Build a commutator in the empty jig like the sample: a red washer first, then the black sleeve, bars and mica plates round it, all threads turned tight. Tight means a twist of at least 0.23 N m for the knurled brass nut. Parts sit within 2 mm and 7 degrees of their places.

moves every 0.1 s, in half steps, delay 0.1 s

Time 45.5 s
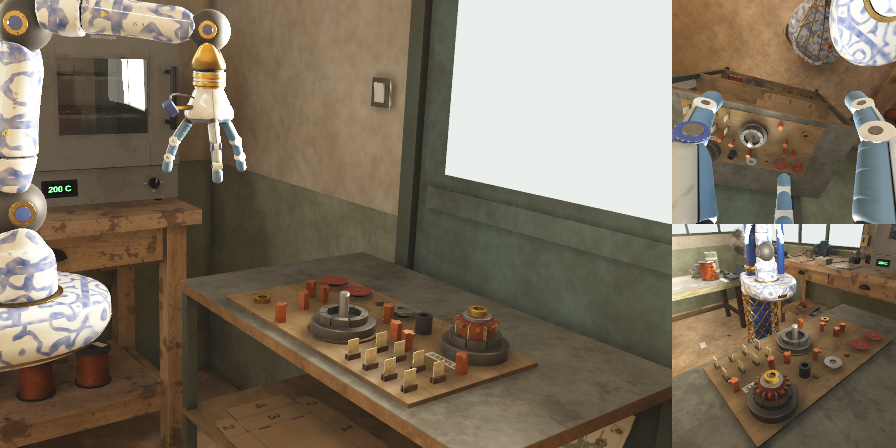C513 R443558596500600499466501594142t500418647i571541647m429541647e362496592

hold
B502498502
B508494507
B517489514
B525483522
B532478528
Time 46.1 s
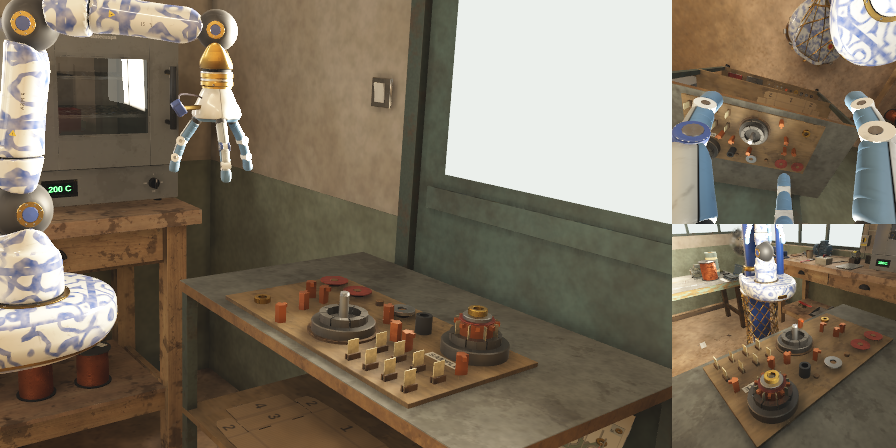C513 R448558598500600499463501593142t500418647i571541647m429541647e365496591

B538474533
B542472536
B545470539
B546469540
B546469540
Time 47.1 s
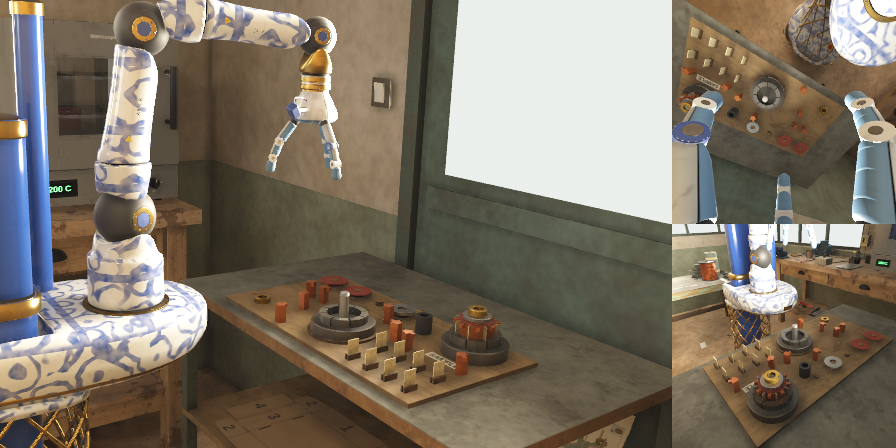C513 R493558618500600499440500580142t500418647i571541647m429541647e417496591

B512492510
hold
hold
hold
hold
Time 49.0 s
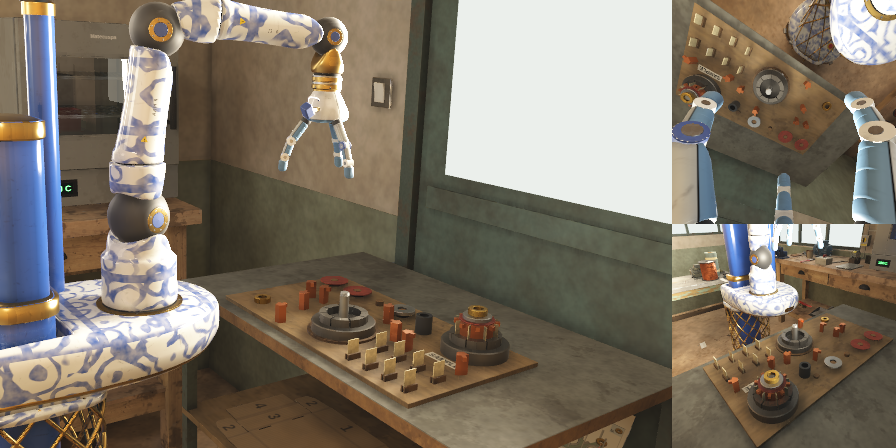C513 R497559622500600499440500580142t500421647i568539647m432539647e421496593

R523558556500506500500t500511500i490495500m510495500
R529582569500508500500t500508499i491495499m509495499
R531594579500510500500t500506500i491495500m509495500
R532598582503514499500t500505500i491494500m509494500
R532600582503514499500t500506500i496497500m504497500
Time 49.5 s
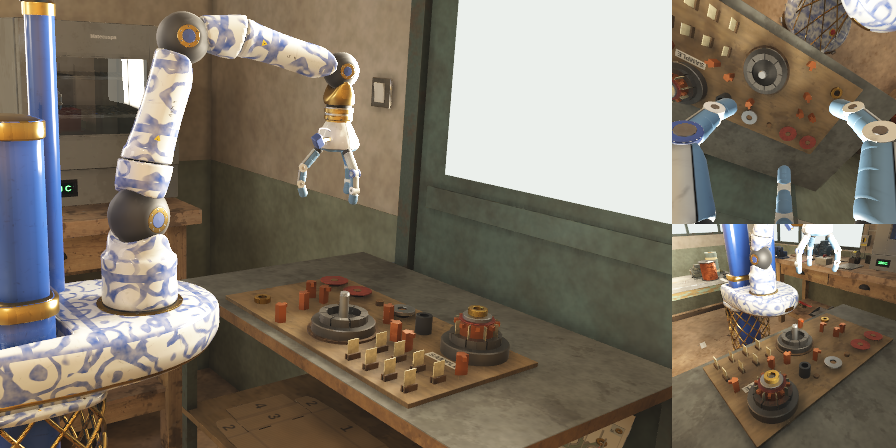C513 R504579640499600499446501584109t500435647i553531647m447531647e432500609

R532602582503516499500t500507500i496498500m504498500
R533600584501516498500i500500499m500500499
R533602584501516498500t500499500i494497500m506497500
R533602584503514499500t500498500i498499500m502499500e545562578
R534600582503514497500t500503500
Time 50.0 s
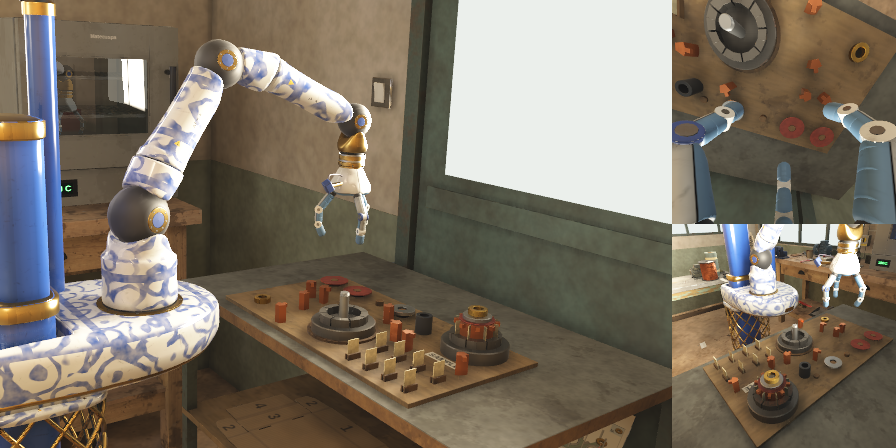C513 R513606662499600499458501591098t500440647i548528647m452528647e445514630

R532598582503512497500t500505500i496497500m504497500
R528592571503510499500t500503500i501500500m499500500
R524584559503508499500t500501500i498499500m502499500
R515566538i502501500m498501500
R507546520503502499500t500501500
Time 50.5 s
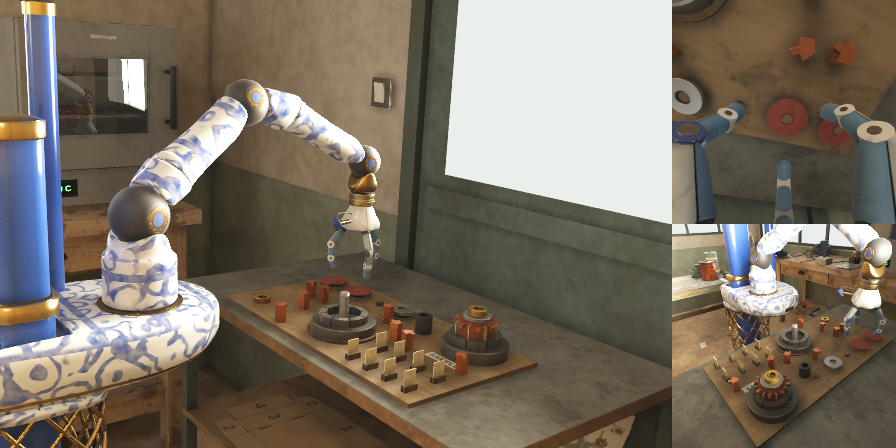C513 R519629679499600499466501594093t500444647i547527647m453527647e455532643

R504522506
hold
hold
hold
R500500500
R500502500t500503500i497499500m503499500
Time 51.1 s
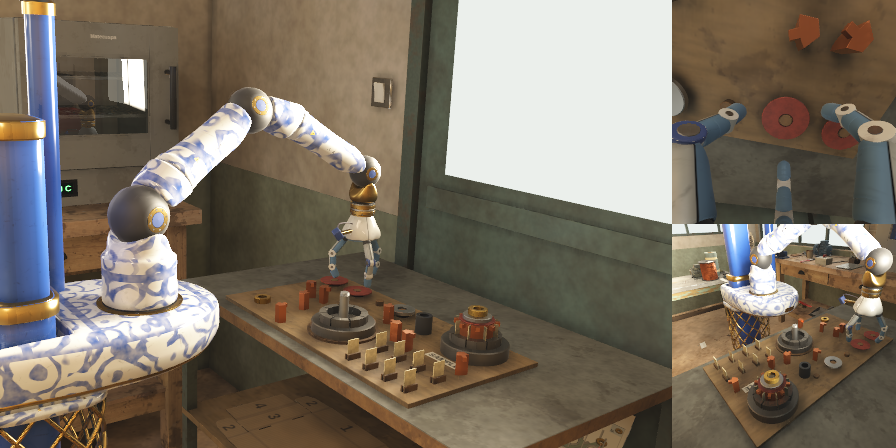C513 R520632679500600500466500594095t500444647i548527647m452527647e456533644

R499510504t500505500i496498500m504498500
R497520507498502499500i496498500m504498500
R498528506t500503500i496497500m504498500
R499532502t500504500i496497500m504498500
R501530498t500504500i496498500m504498500
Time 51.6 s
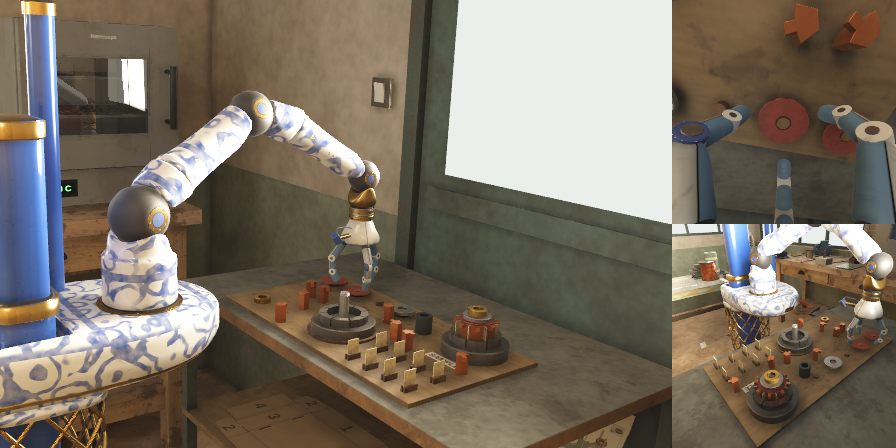C513 R520637681500600499467501594084t500450647i543525647m457525647e457537646

R500522500t500505500i496498500m504497500
R500514500t500505500i496498500m504497500
R500508500t500505500i496498500m504497500
Rt500505500i496498500m504498500
Rt500505500i496498500m505498500
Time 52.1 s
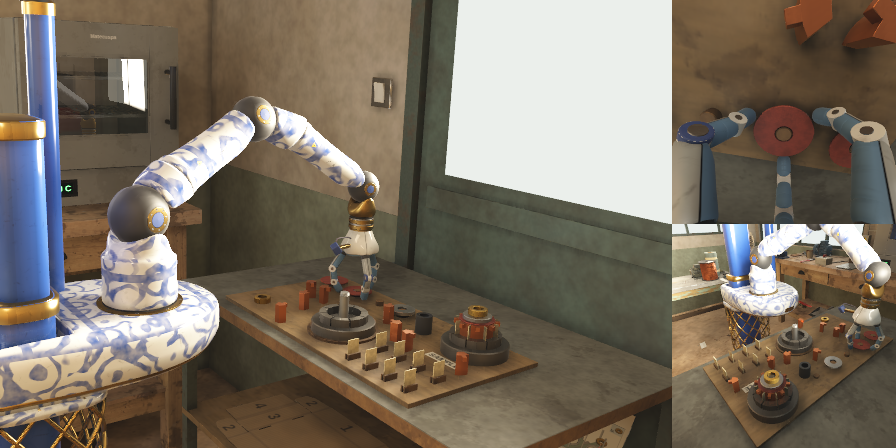C513 R520642680500600499467501594071t500457647i538522647m462521647e458538646

Rt500505500i496497500m505498500
Rt500502499i497498499m503498499
Rt500503499i495497499m504497499
hold
hold
R499480497
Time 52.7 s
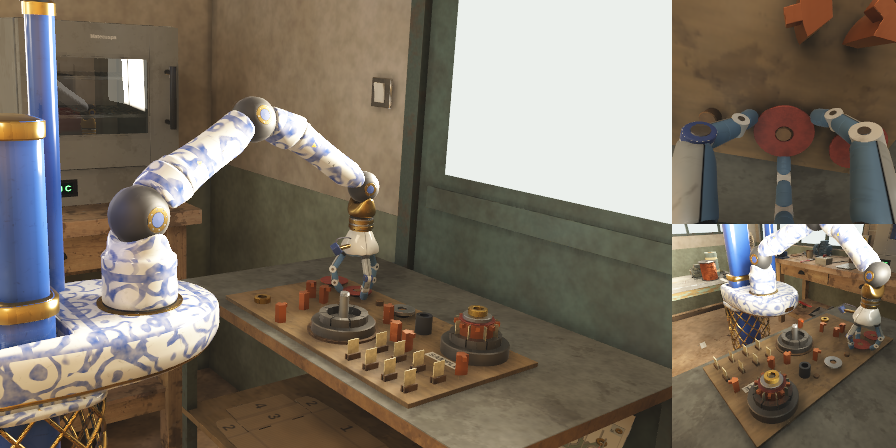C513 R520641680500600499467501594067t500459647i536521647m464520647e458538646

R498460488e486476492
R495450459e480456479
R490450427e478438463
R484450399e476426447
R482450383e475428438
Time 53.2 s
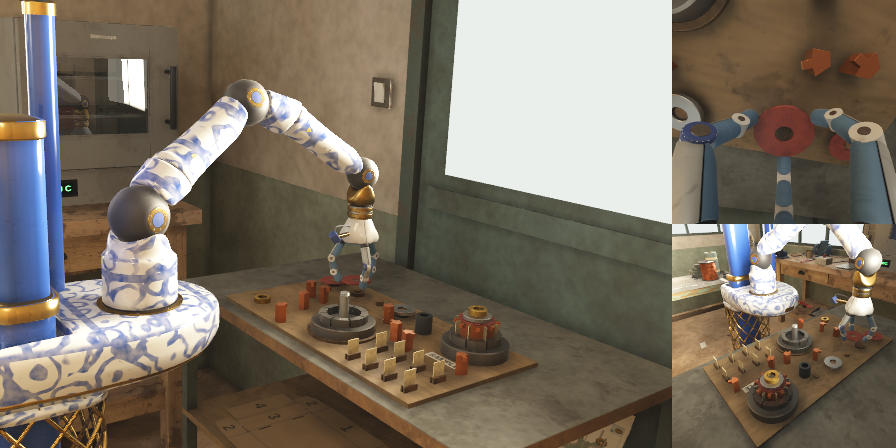C513 R517630667500600500467500594067t500459647i536521647m464520647e453525639

R483452375e474432434
R482452372
R482454372
R480460376
R483476386497500501500
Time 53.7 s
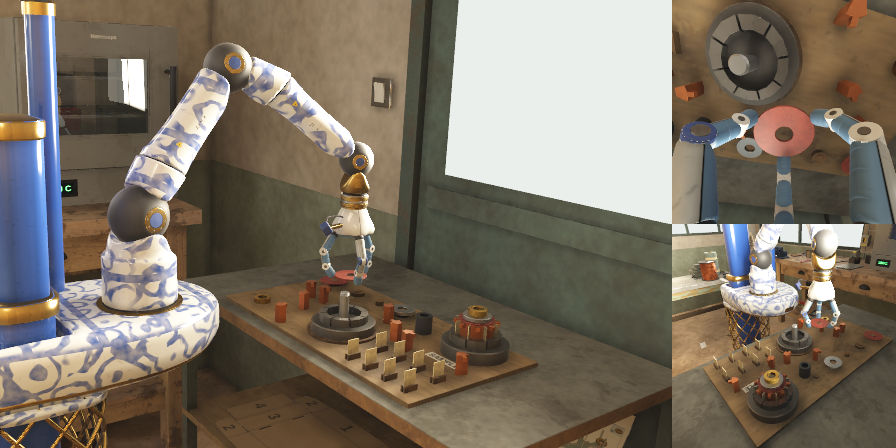C513 R512618634500600500467500594067t500459647i536521647m464520647e446509620

R487492402
R493512437
R495524468
R497520490
R501508498
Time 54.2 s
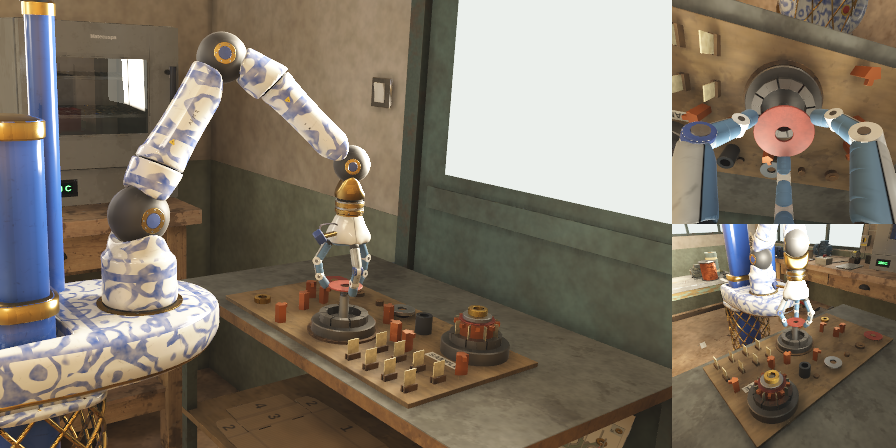C513 R510620620500600500467500594067t500459647i536521647m464520647e446507614

hold
hold
R498502499
R497506497
R497510497
R499516497
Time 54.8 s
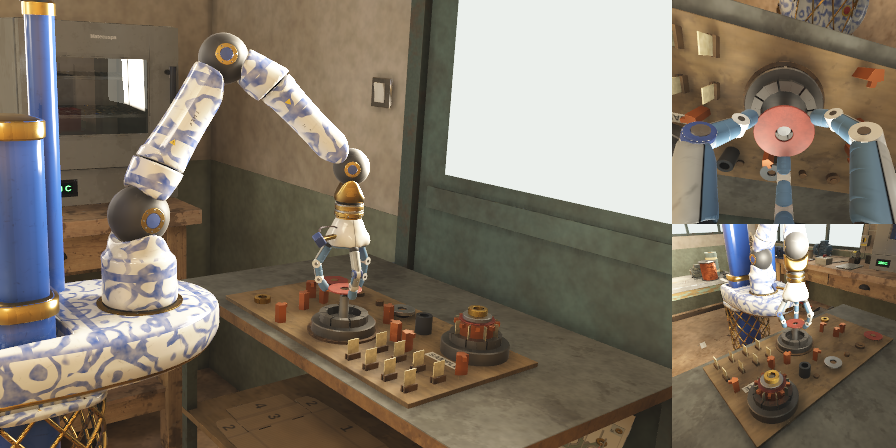C513 R510621619500600499467501594067t500459647i536521647m464520647e447507615

R500528500
R500540500
R500538500
R500530500e514514514
R500516500
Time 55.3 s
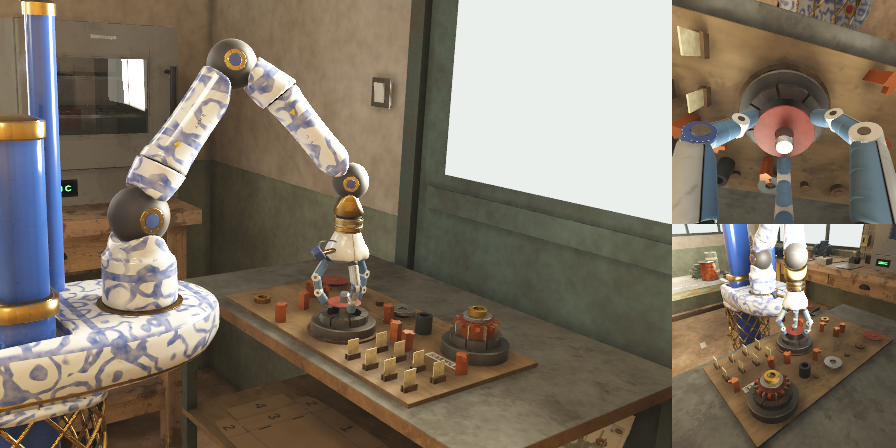C513 R510629619499600499467501594067t500459647i536521647m464520647e451511617

R500506500
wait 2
Ri497497499m503498499
Rt500501500i499499500m501499500
Rt500499500i501500500m499500500
Rt500498500i501501500m499501500
Rt500498500i502501500m498501500
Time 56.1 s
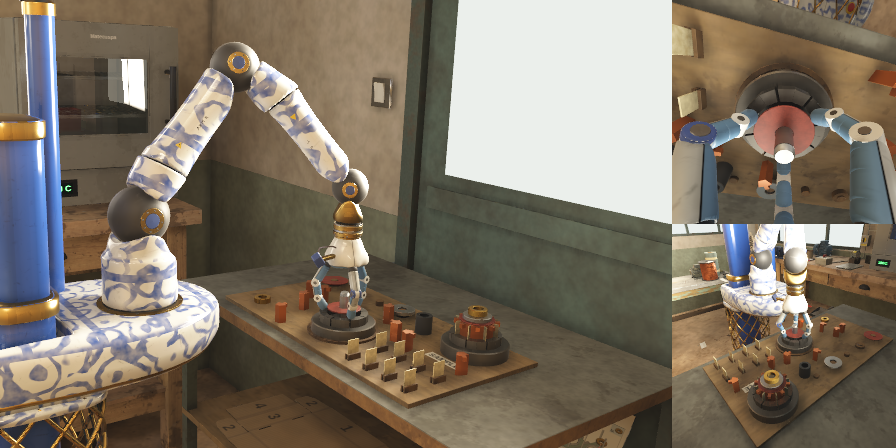C513 R510631619500600499467501594069t500458647i537521647m463521647e452511618

Rt500497500i502502500m498501500
Rt500495500i504502500m496502500
Rt500496500i503502500m497502500
hold
hold
R500496500
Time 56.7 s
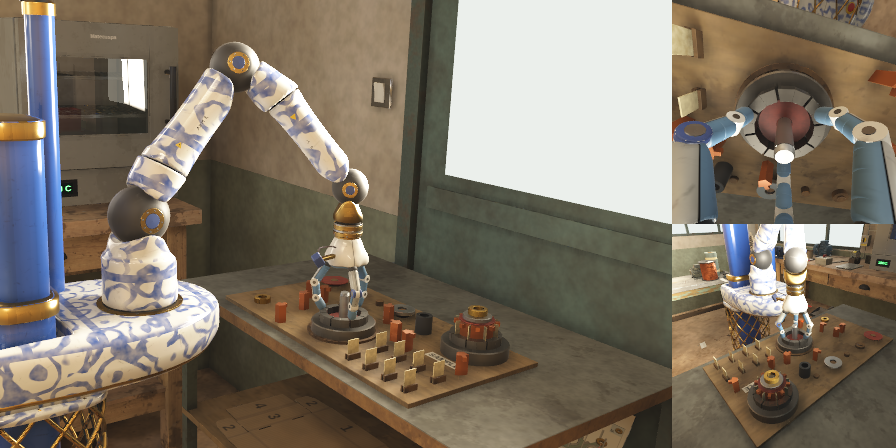C513 R510631619500600499467501594078t500453647i541524647m459523647e452511618

R500478500
R504456500
R519434501500502500500
R540428503500504500500
R576448504500506500500
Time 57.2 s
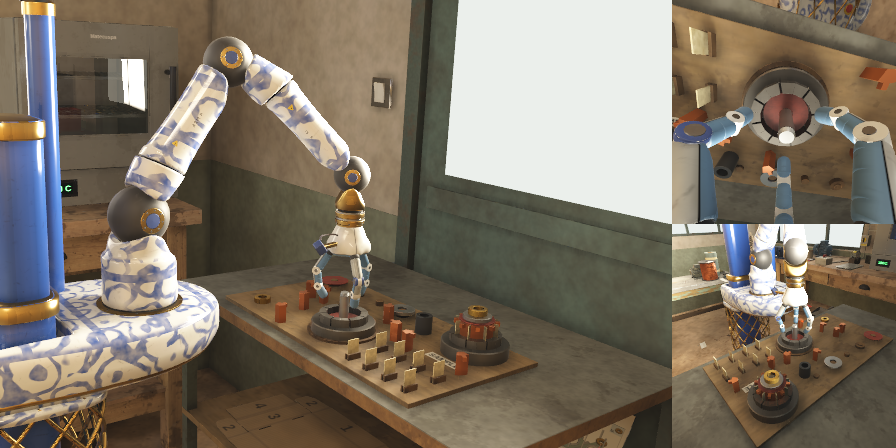C513 R511623619500600499467501595079t500453647i541524647m459523647e448508616

R607480506500508500500
R626512507500508500500
R628532508500508500500e598588524
R616548507500506500500
R597556506501506498500
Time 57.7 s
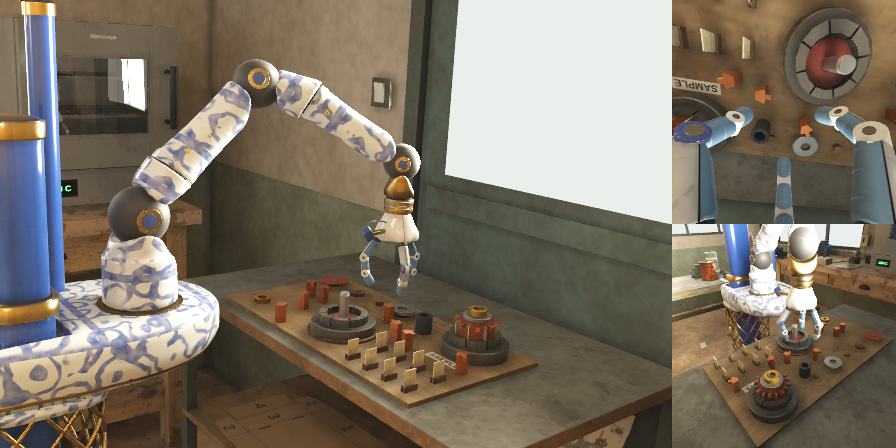C513 R541620621499600499475501597079t500453647i541524647m459523647e470527620

R561554503
R528544500
R508526501
hold
hold
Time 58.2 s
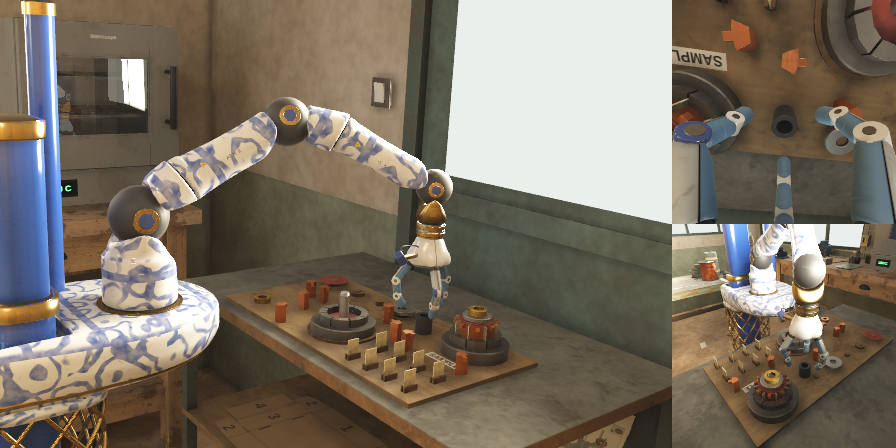C513 R552630622499600499477501597079t500453647i541524647m459523647e477536620

hold
R501508503t500505500i496497500m504498500
R500518504
R501524503t500505500i496497500m504498500
R500524500t500505500i496498500m504498500
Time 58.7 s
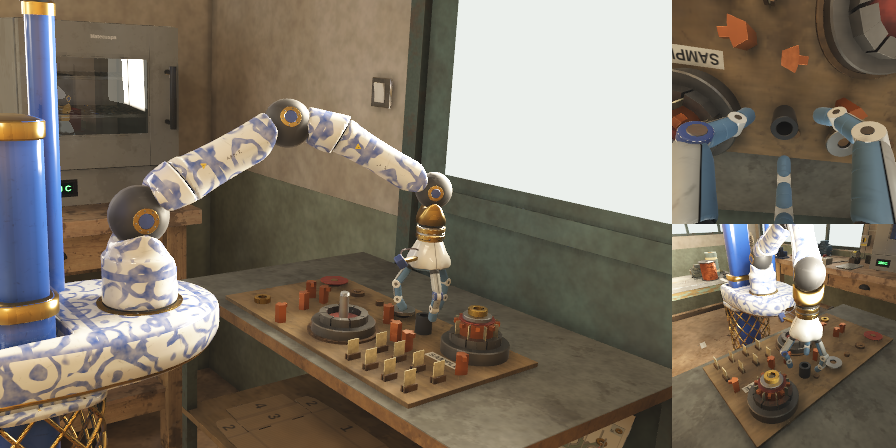C513 R553632622500600499477501597073t500456647i539522647m462522647e478537620

R500520500t500505500i496498500m504498500
R500514500t500505500i495498500m504498500
Rt500505500i496498500m504497500
Rt500505500i496497500m504497500
Rt500505500i496497500m504497500
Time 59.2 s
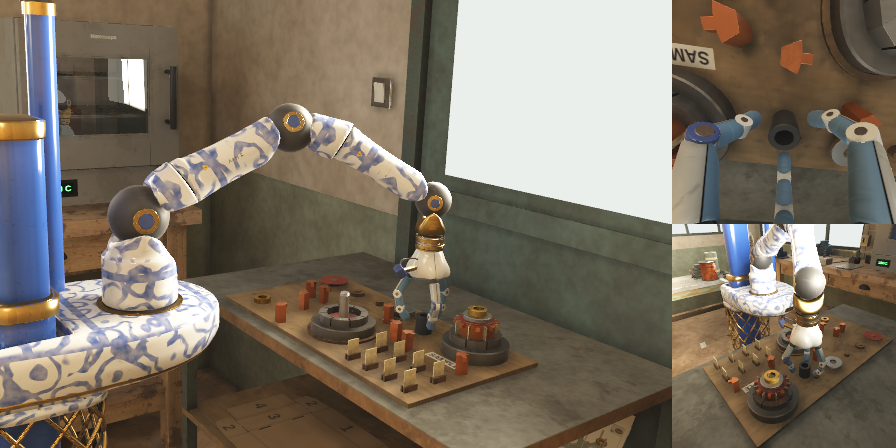C513 R553636622500600499477501597058t500464647i532519647m467519647e479539620

Rt500505500i496497500m505498500
Rt500505500i495498500m505498500
Rt500505500i495498500m505498500
Rt500505500i495498500m504497500
Rt500505500i496497500m504497500
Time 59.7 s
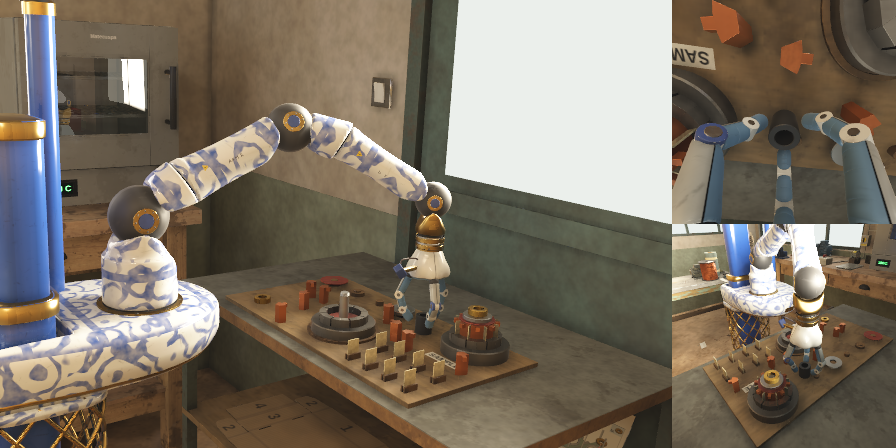C513 R553636622500600499476501597043t500472647i526515647m474515647e479539620

Rt500505500i496497500m504497500
Rt500505500i496497500m504498500
Rt500505500i495498500m505498500
Rt500502499i497498499m503499499
Rt500506497i492495496m508495496
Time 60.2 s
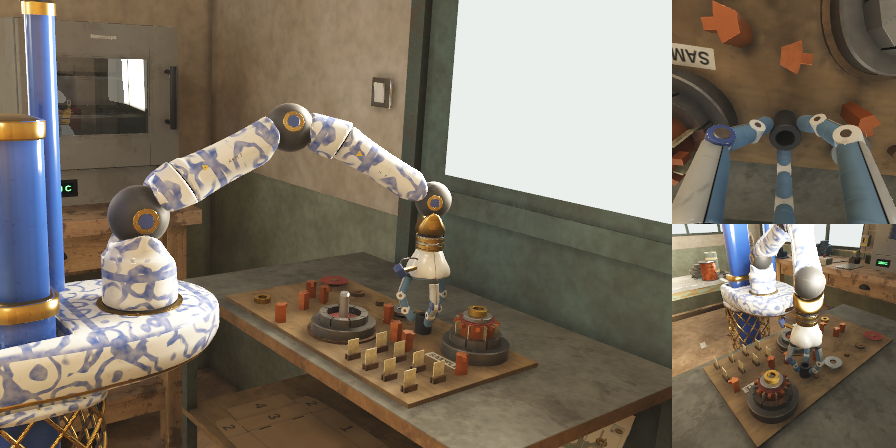C513 R553636622500600499476501597033t500478647i522513647m478513647e479539620

Rt500510495i487492493m513492493
Rt500511495i486492493m514492493
hold
R500496500
R498480499
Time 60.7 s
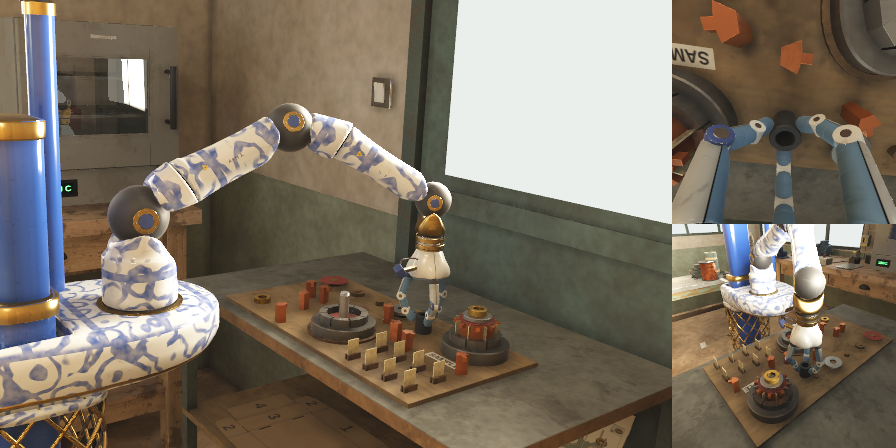C513 R553636622500600499476501597030t500479646i521512646m479512646e479539620

R494460500
R475438499
R449424497e447434503
R419424494e426416503
R395436493
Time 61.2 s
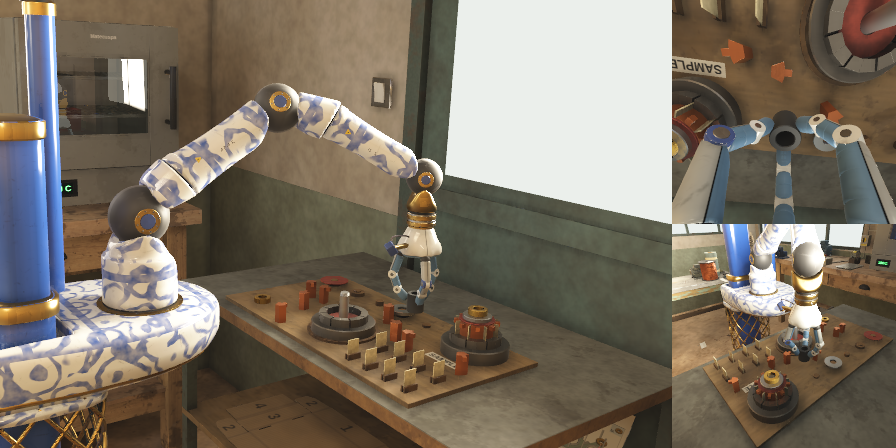C513 R545623622500600499477501597030t500479646i521512646m479512646e472530620

R383448492
R379458491
R389470493
R408482494
R439500495
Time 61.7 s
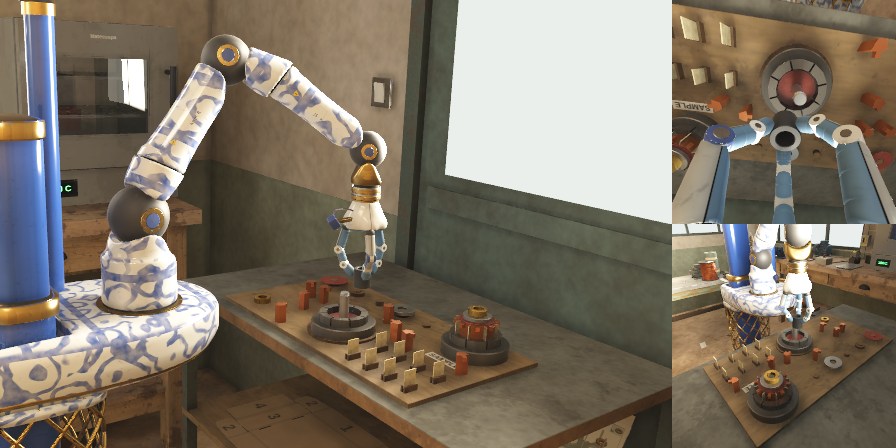C513 R514611620501600500477501597030t500479646i521512646m479512646e444506614

R467514498
R487514499
hold
hold
hold
